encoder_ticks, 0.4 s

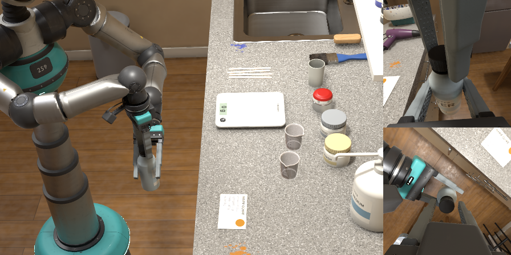R joints 85 1 -75 66 -102 101 165, 461 61 179, 1 -1 -100, 98 -22 1, 46. L joints 19 40 -34 113 -132 39 -5, 476 46 103, 64 -63 -44, -70 -71 -1, 49. Torso joints 346. Camera 1538 -603 1333, -60 46 -66, 66 75 -8
3014,2064,1196,2795,892,3202,3926,46,2264,2499,1657,3336,546,2492,1995,49,346

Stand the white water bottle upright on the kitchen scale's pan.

3041,2059,1210,2786,907,3225,3926,58,2264,2503,1657,3336,551,2491,1992,39,346
